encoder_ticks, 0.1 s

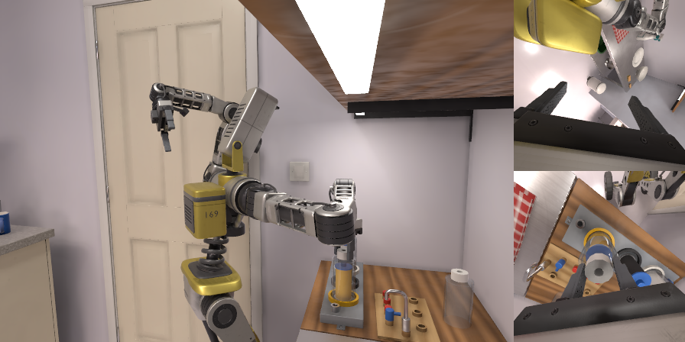R joints 84 85 -76 135 -85 96 -134, 294 -307 185, 1 0 -100, -9 100 0, 46. L joints 165 -8 -3 95 131 -97 -9, -171 34 558, 2 -64 -76, -1 -77 64, 110. Torso joints 406. Base. Camera -388 -1147 586, 41 90 -12, 91 -42 -2
3006,3010,1187,3589,1084,3143,520,46,3929,1960,2016,3124,3540,942,1948,110,406,0,0,2048

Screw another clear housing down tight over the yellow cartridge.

3000,3008,1194,3589,1084,3146,716,35,3929,1960,2016,3124,3541,942,1949,110,406,0,0,2048
